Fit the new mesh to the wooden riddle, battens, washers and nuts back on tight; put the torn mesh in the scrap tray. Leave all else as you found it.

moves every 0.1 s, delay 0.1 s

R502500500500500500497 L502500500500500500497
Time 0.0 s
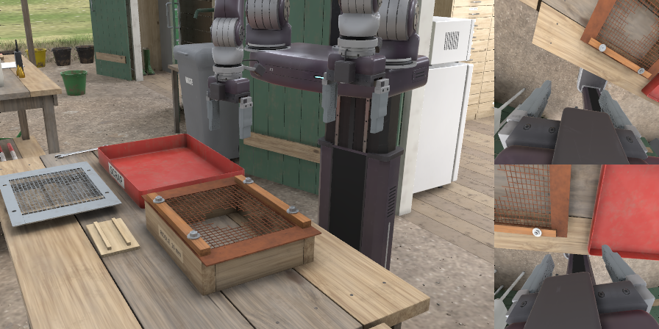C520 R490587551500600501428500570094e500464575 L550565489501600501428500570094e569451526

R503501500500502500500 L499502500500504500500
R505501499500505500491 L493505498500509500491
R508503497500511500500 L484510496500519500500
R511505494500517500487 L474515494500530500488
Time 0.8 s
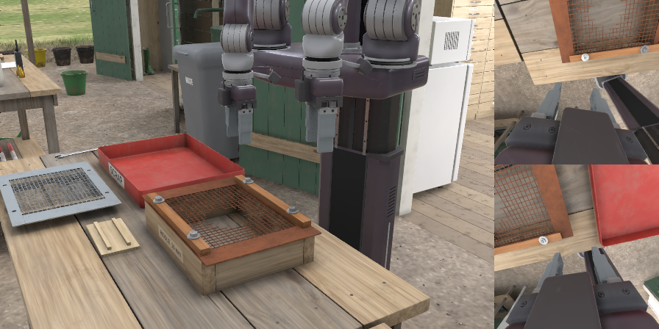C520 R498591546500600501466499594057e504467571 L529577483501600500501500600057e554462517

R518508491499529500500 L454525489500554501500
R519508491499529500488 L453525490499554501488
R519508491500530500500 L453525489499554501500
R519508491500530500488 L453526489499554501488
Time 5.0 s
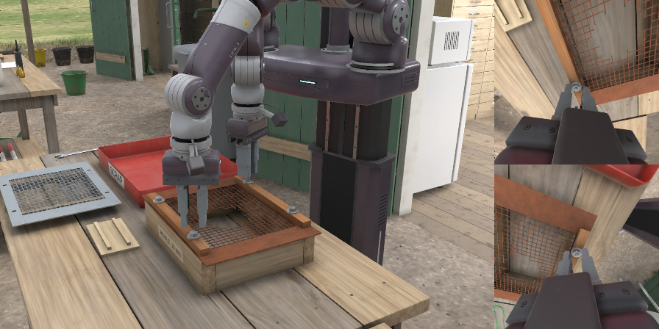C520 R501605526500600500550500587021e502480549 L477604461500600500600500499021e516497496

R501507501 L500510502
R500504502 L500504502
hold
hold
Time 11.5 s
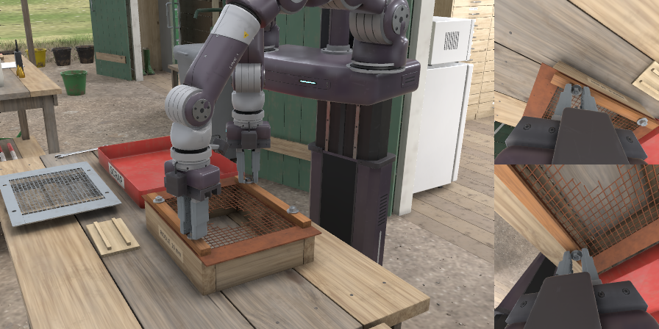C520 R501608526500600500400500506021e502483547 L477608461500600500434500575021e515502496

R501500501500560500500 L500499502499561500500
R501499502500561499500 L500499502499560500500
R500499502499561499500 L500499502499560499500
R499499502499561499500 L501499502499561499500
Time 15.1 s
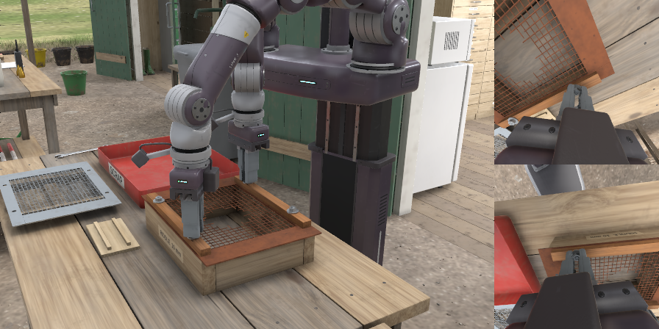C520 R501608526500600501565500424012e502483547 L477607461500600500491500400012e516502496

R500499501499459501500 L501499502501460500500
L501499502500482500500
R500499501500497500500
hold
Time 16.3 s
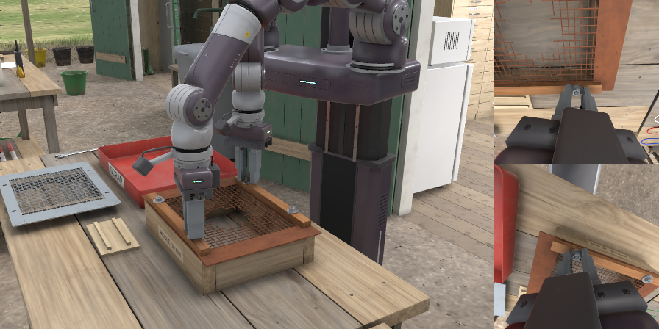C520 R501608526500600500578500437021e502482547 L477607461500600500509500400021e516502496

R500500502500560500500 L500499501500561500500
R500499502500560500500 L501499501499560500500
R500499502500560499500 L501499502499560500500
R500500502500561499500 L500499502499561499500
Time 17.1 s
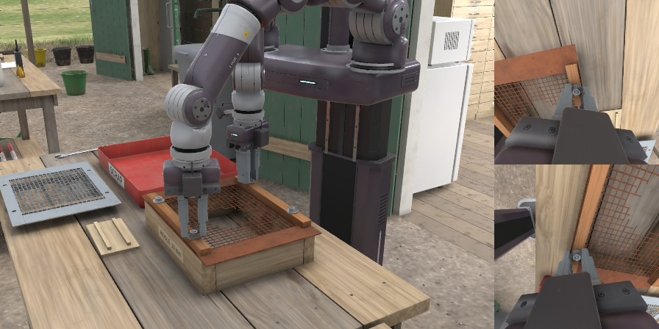C520 R501608526500600500432500427021e503483547 L477607461500600499400500498021e516502496

R500499502499560499500 L501499502499560499500
R500500502499561500500 L500499502499561500500
R500500501500561500500 L500499501500561500500
R500500501500560499500 L500500501499559499500
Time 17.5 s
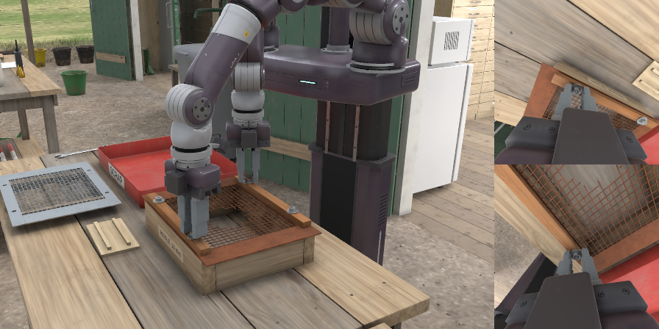C520 R501608526500600500400500506021e503482547 L477607461500600500435500576021e516502496

R500500501500560499500 L500500502499560499500
R500499502499559500500 L500499502499559500500
R500499502499559500500 L500499502499560500500
R501499502500561499500 L501499502499561499500
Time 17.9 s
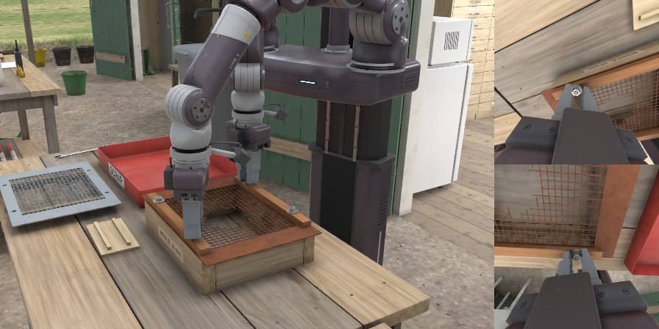C520 R501608526500600500439500579021e503483547 L477607461500600500515500599021e516502496

R500500501500560499500 L501499502499560499500
R500500501500560500500 L500499501500559500500
R500500502499560500500 L500499501500560500500
R500499502499559500479 L501499502499559500479
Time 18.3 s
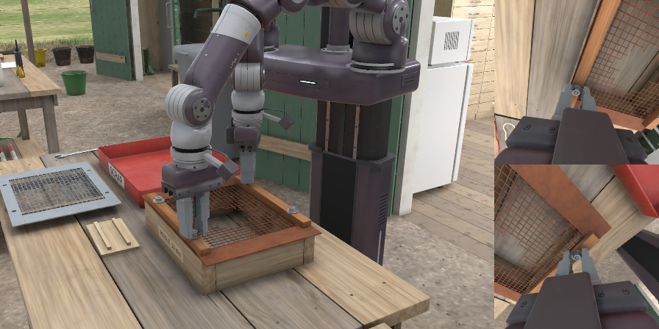C520 R501608526500600501533500594021e503483547 L477607461500600500591500542021e516502496

R500499502500540499500 L501499502499540500500
R500500501500518500500 L500499502499518500500
hold
R500500501499498500500 L501499502500498500500
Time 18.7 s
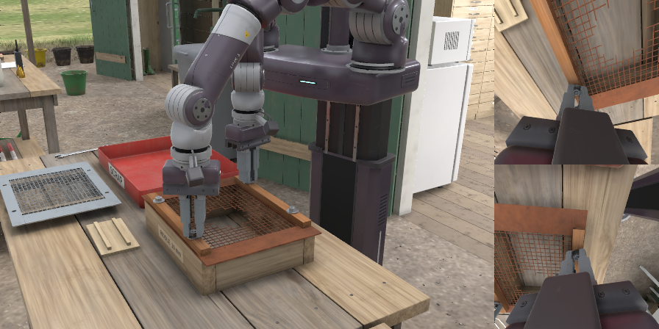C520 R501608526500600500573500569012e503483547 L477607461500600500600500496012e516502496

R500500501499480500500 L501499502500480500500
R500500501500457500500 L501499502500457500500
R500500501500443501500 L500499502501443500500
R500499502500440501500 L500499502501440500500
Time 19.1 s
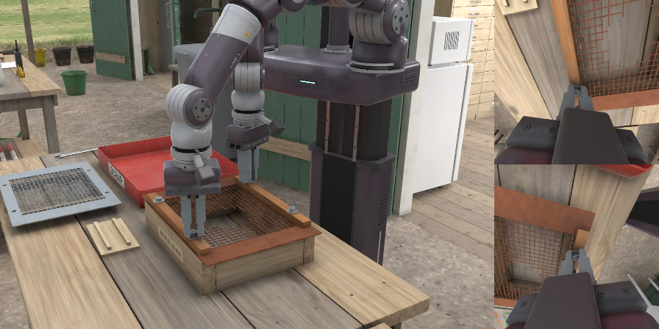C520 R501608526500600500540500591012e503483547 L477607461500600499594500535012e516502496

R500499502500439500500 L500499502501440501500
R500499502500440500500 L500499502500441501500
R500499502500440501500 L500499502500440501500
R500499502500441501500 L500499502501440501500
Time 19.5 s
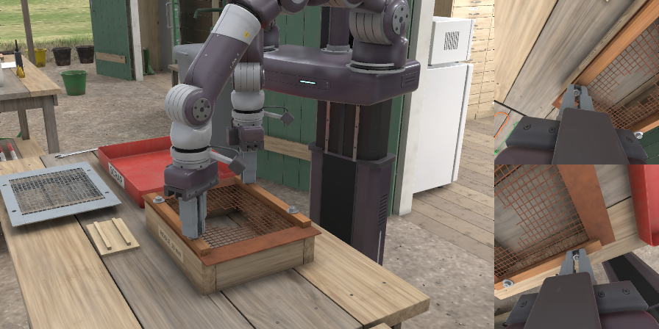C520 R501608526500600500465500594012e502483547 L477607461500600500543500590012e516502496

R500499502500439501500 L500499502501439501500
R500499502500439501500 L501499502501440501500
R500499502500440501500 L500499502500441500500
R500499502501439501500 L500499502501439500500
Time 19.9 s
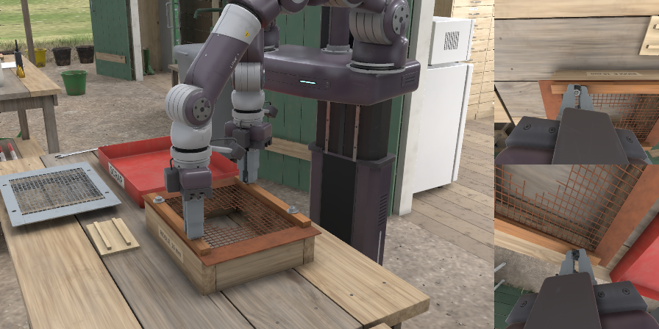C520 R501607526500600500406500534012e502482547 L477607461500600500459500591012e516502496

R500499502501440501500 L500499502501440501500
R500499502500440501500 L500499502500440501500
R500499502500440500500 L500499502500440501500
R500499502500440501500e499502499 L500499502500440501500e499502495
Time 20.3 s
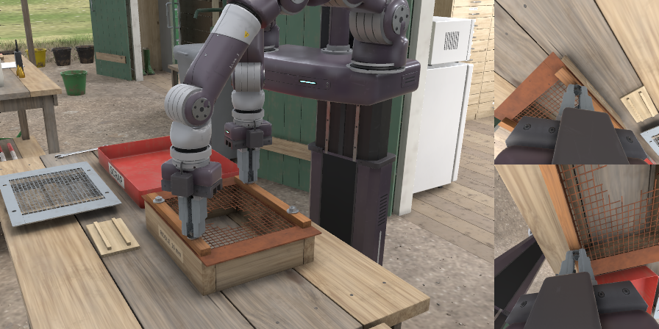C520 R501607526500600500414500449012e502482547 L477607461500600500404500527012e516502496

R500499502500440501500 L501499502500440501500
R500499502500439501500 L501499502501439501500
R500499502500440501500 L501499502501440501500
R500499502500441501500 L500499502500440501500
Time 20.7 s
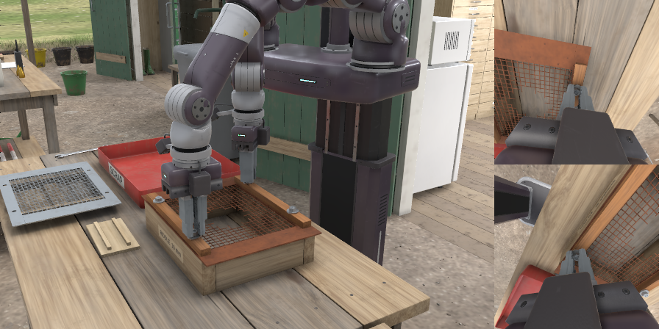C520 R501607526500600500484500401012e502482547 L477607461500600500418500443012e515501496

R500499502500439501500 L500499502500439500500
R500499502500439500500 L500499502500440500500
R500499502500440500500 L500499502500440501500
R500499501500442501500 L500499502500442501500
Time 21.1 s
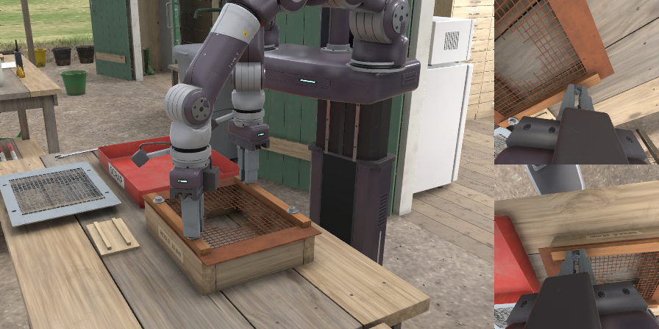C520 R501607526500600500572500431012e502482547 L477607461500600500501500400012e515501496

R500499501500459501500 L501499502500459501500
R500499501500483500500 L501499502500483500500
L501499502500496500500
hold
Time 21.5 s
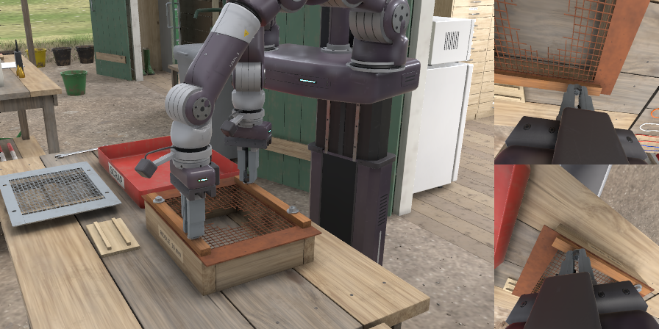C520 R501607526500600500596500472012e503482547 L477607461500600500546500411012e515501496

R500500501499500500510 L500499502500500500510
R500500501499500500509 L500499502500500500509
R500500502500502500500 L500499502500502500500
R500499502500520500500 L501499502500520500500
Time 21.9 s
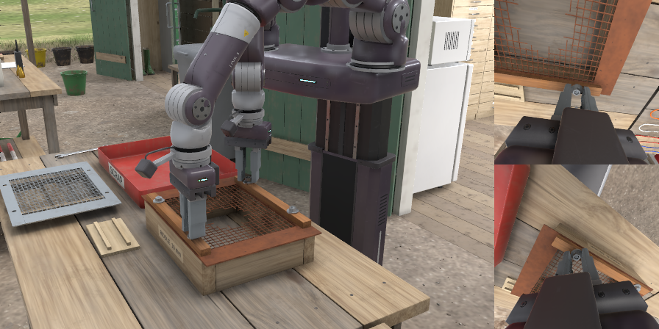C520 R501607526500600500596500472021e502482547 L477607461500600500547500412021e515501496

R500499502500543500500 L501499502500543500500
R500500502500556499500 L500499502499556499500
R500500502500559499500 L500499502499559499500
R500500502500560500500 L500499502499560500500
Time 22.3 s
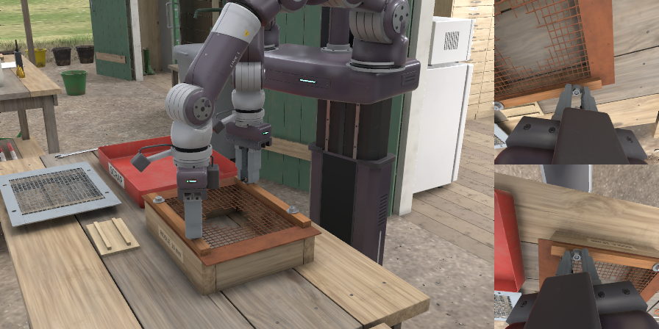C520 R501607526500600500562500421021e502482547 L477607461500600500487500401021e515501496

R500499502500560500500 L501499501500560500500
R500499501500560500500 L501499501500560499500
R500500501500560500500 L501499502499560499500
R500500502499559499500 L500500502499559500500
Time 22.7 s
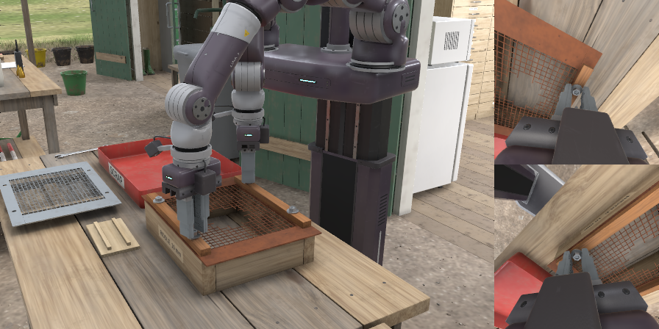C520 R501607526500600500479500402021e503482547 L477607461500600500415500447021e516501496

R500500502499560499500 L500500502500560500500
R500499502500561499500 L500499502500561499500
R500499501500559500500 L501499502499559499500
R500499502500560500500 L501499502499560500500
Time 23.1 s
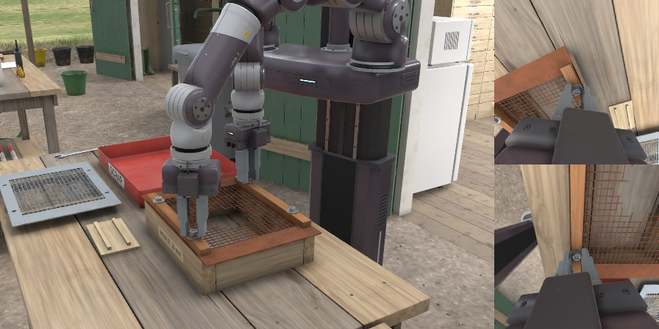C520 R501607526500600500418500443021e502482547 L477607461500600500402500519021e516501496

R501500502500560499500 L501499502499560500500
R500500502500561499500 L500499502499561499500
R500500501500560500500 L500499502499560499500
R500499501500560500500 L500499501500560499500
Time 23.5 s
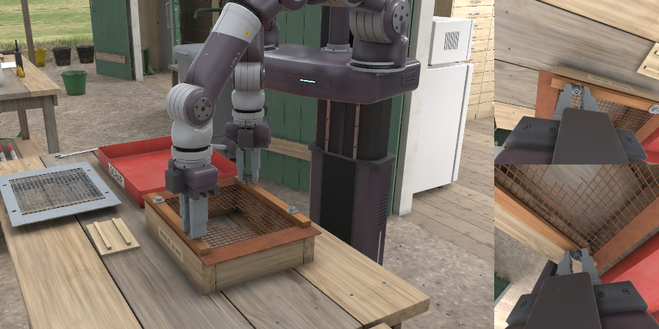C520 R501607526500600500404500527021e502482547 L477607461500600500452500588021e516501496

R500499502499561499500 L501499501500560500500
R500500502499561499500 L500499502499560500500
R500500502500560500500 L500499502499560500500
R500500502500559500500 L500499502499560499500
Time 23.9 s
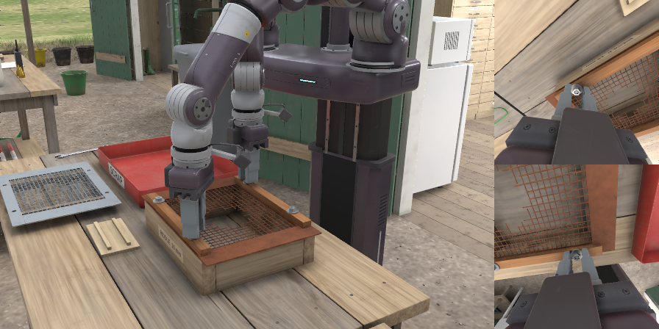C520 R501607526500600500469500595021e502482547 L477607461500600500546500589021e516501496

R500499501499560500500 L501499501499561499500
R500499501499560499500 L500500502499560500500
R500500502500558499479 L500499502499558500479
R500500502500540500500 L501499502499540500500
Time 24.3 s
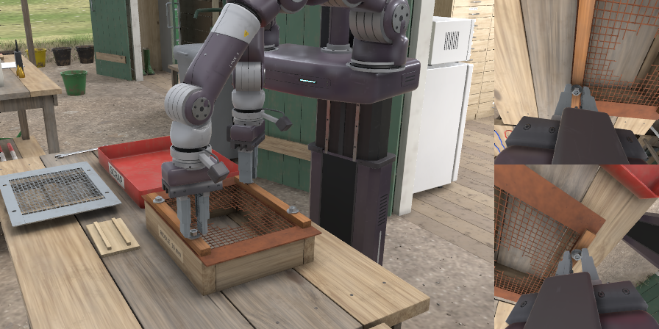C520 R501607526500600500553500585021e502482548 L477607461500600500598500522021e516501496

R500500502500518500500 L501499501500518500500
hold
R500500501500498500500 L500499501500498500500
R500500501500480500500 L500499501500479500500
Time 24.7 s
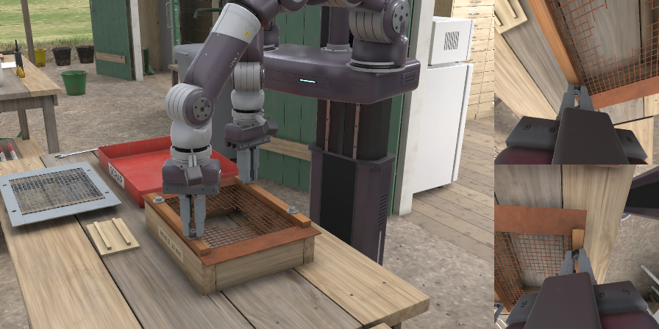C520 R501607526500600500573500568012e502482548 L477607461500600500600500495012e516501496

R500500501500457500500 L500499501500457500500
R500500501500444501500 L501499502500444500500
R500500502500440501500 L501499502500440500500
R500500502500440500500 L501499502500440500500
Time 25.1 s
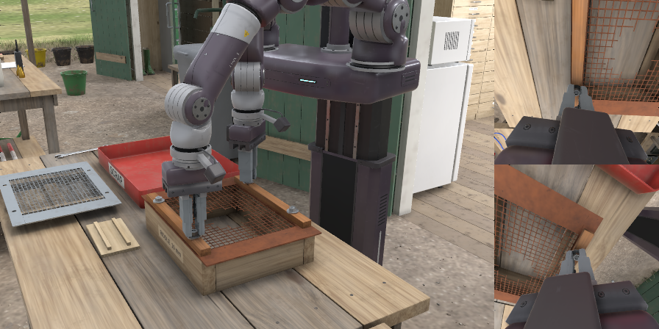C520 R501607526500600500530500596012e502482548 L477607461500600500589500545012e516501496

R500500502500440500500 L501499502500440501500
R500500502500440501500 L501499502501440501500
R500500502500439501500 L501499502501439500500
R500500502500439500500 L501499502501439500500
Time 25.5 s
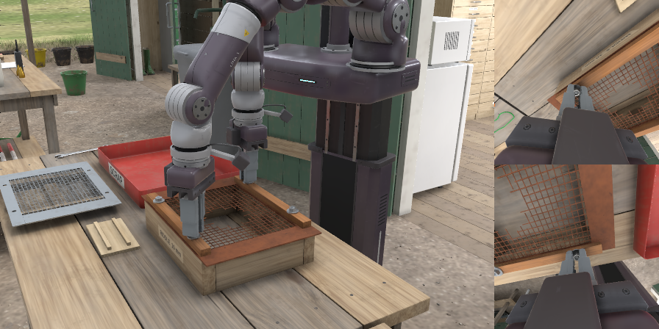C520 R501607526500600500437500578012e503482547 L477607461499600500511500599012e516501496

R500500502500440500500 L501499502501440500500
R500500502500440501500 L501499502501440501500
R500500502500440501500 L501499503501441501500
R500499502500441501500 L501499503501441500500
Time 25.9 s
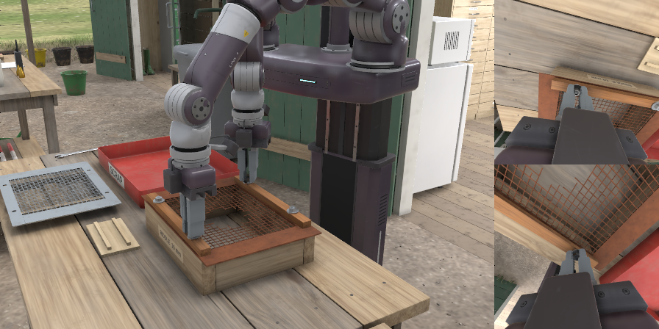C520 R501607526500600500401500512012e502482547 L477607461500600500439500579012e516501496

R500499502500440501500 L501499503501440500500
R500499502500440501500 L501499503501440501500
R500499502500440501500 L501499503501440501500
R500499502500440501500 L501499503501440501500
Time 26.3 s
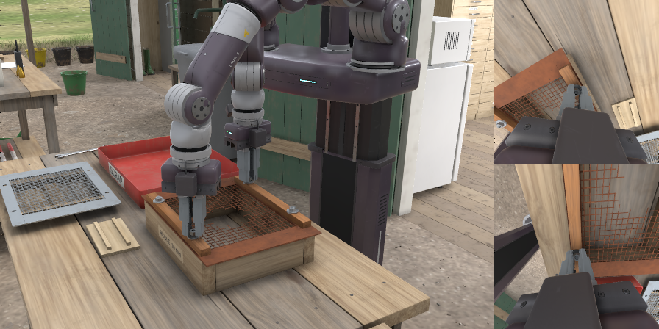C520 R501607526500600500427500432012e502482547 L477607461500600500400500505012e516501496

R500499502500439501500 L500499503501439500500
R500499502500440501500 L500499503501440500500
R500499502500440500500 L500499503500440501500
R500499502500441500500 L500499503500440501500
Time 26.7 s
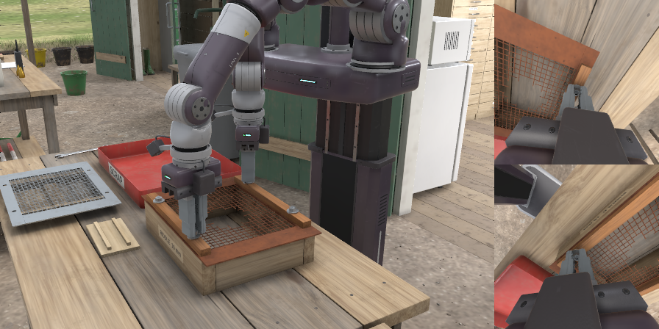C520 R501607526500600500506500400012e503482547 L477607461500600500432500427012e516501496

R500499502500440501500 L500499503500439501500
R500499501499440501500 L500499502500441501500
R500499501500441500500 L500499502501442501500
R500499501500460500500 L500499502501460501500
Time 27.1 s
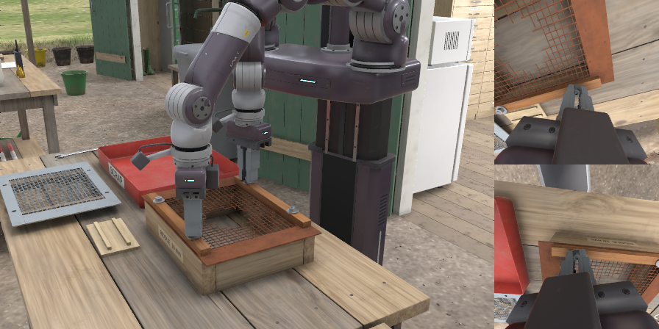C520 R501607526499600500580501440012e503482547 L477607461500600500512500401012e516501496

R500500501500482500500 L500499502500482500500
hold
hold
R500500501499501500510 L500499502500500500510
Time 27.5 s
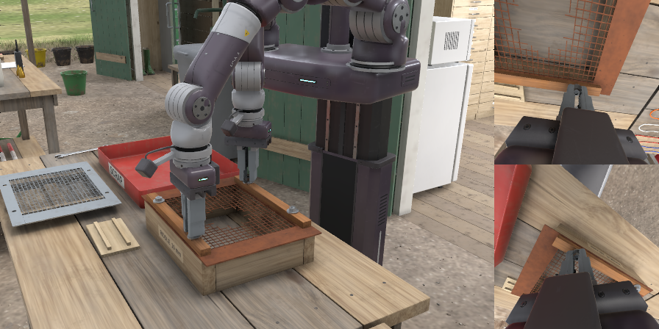C520 R501607526500600501596500473012e502482547 L477607461500600500547500412012e516501496

R500500501499501500509 L500499502500500500509
hold
hold
R500499502500502500500 L500499502500502500500
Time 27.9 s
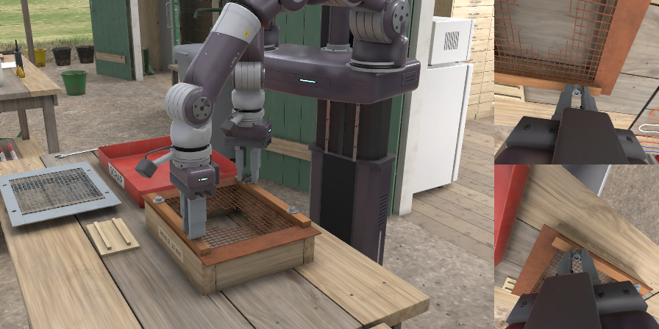C520 R501607526500600500596500472021e502482547 L477607461500600500547500412021e516501496

R500499502500520500500 L500499502500520500500
R500499502500542500500 L500499502499542500500
R500500502500556499500 L501499501499556500500
R500500502500560499500 L501499502499560500500
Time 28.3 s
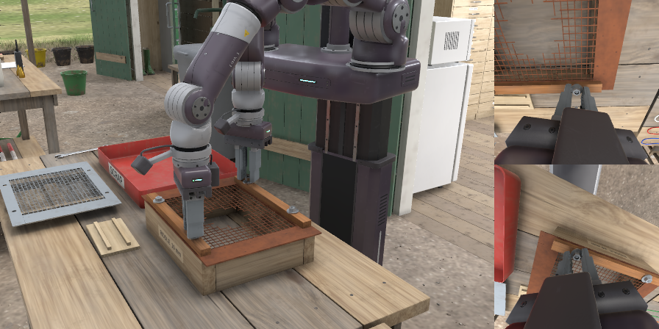C520 R501607526500600500584500446021e503482547 L477607461500600500520500402021e516501496

R500500501500560500500 L501499502499560499500
R500499501500561500500 L500499502499561499500
R500499502499561500500 L500499501500561499500
R500500502499559500500 L500500501500560500500
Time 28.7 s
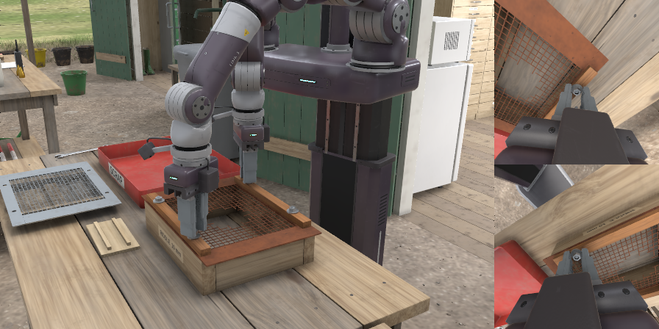C520 R501607526500600500512500401021e502482547 L477607461500600499437499422021e516501496

R500500501500560499500 L501500502500561500500
R500499501500560499500 L501499502499560499500
R500499502500560499500 L500499502499560499500
R501500502500561500500 L500499502499560500500
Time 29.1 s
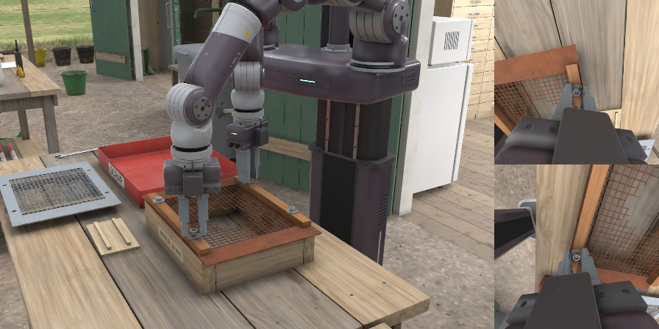C520 R501607526500600500432500426021e502482547 L477607461500600500400500498021e516501496

R500500502500560500500 L501499502500559500500
R500500501500560500500 L501499501499560499500
R500500502499560499500 L500499502499560499500
R500500502499560499500 L500499502499560499500
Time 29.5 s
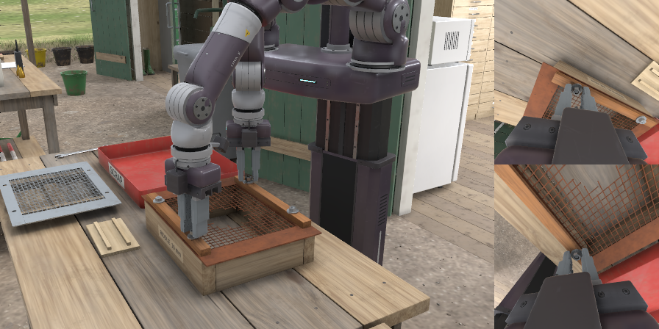C520 R501607526499600500401499516021e503482547 L477607461500600500443500582021e516501496

R500499502500560499500 L500499502499560500500
R500499501500560499500 L500499502500560500500
R500499501500560500500 L501499502500560499500
R500500502500560500500 L501499501499560499500
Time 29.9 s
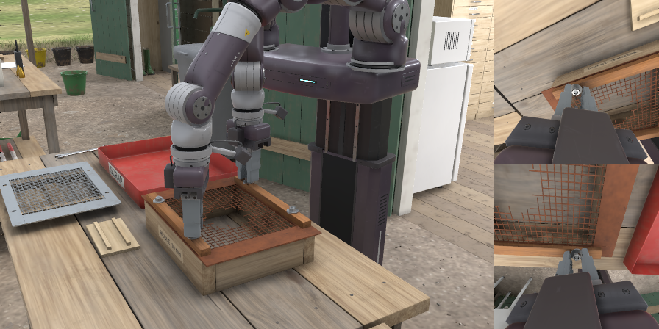C520 R501607526500600500449500586021e502482547 L477607461500600500526500597021e516501496

R500500502499560500500 L500499502499560500500
R500500502499561499500 L500499502499560500500
R501499502500561499500 L500499502499560500500
R500500502500559499479 L501500502499559500479
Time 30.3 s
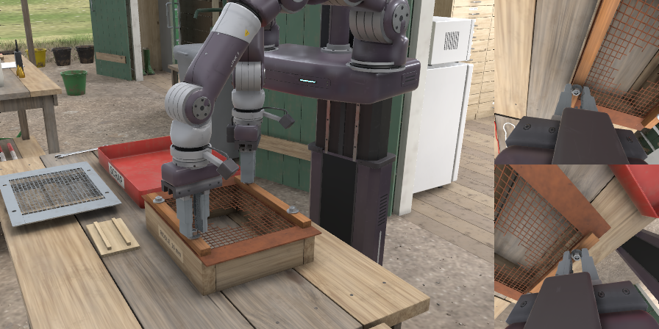C520 R501607526500600500522500597021e502482548 L477607461500600500585500552021e516501496

R500500501500540500500 L501500501499541500500
R500500502500517500500 L501499501500517500500
hold
R500500502500498500500 L500499502500499500500
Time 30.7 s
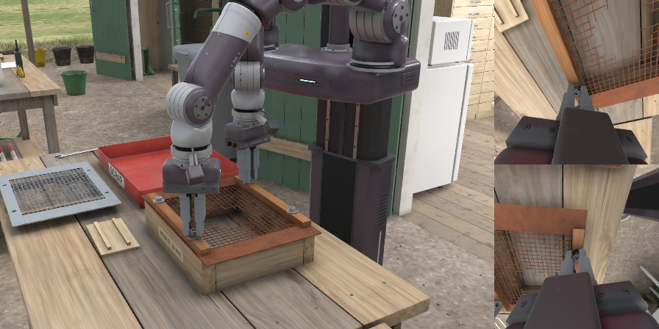C520 R501607526500600500572500569012e502482547 L477607461499600500600501496012e516501496

R500500502500480501500 L500499502499481500500
R500500502500458501500 L500499502500459500500
R500499502500444500500 L501499502500447500500
R500499502500441500500 L501499502501444500500
